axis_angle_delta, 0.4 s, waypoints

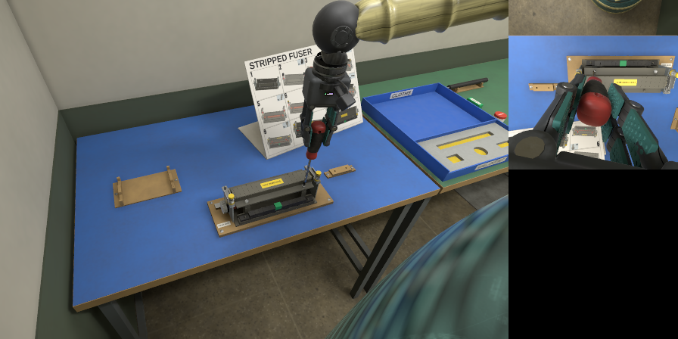R 523 -375 241, 0 0 -100, 57 82 0, 31. Base. Camera 174 101 671, 55 -47 -69, -63 -78 3

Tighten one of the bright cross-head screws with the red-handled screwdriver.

position: 0.3 0.0 0.0; rotation: -0.01 0.01 1.00 47.2; gripper: 2.2
base: 0.0 0.0 0.0
